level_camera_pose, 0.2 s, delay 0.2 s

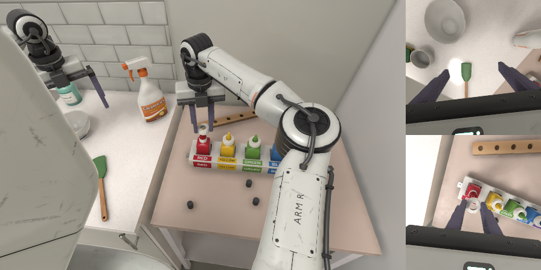R -27 504 466, 0 100 -2, 100 0 9, 37. L -398 440 491, 0 100 0, 84 0 55, 128. Base. Camera 1538, -4 76 65, 100 6 0
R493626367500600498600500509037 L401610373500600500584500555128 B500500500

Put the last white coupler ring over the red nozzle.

R492626369500600500599500512023
